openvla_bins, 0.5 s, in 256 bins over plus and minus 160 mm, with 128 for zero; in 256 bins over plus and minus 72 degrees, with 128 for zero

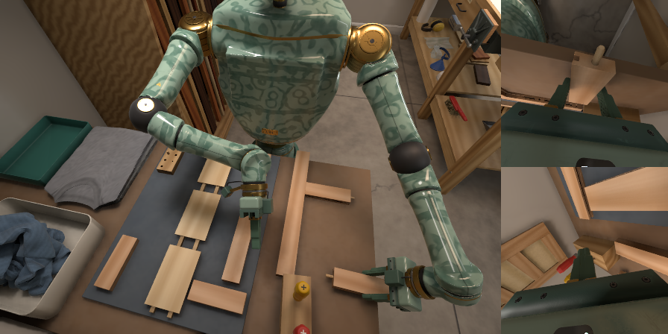R 15 194 647, 4 100 -5, 27 4 96, 0. L 314 315 681, -53 39 75, -25 78 -58, 50. Base. Camera 1569, -3 -60 -80

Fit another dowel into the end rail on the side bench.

155 155 163 158 120 142 0 128 128 128 128 128 128 92 128 128 128
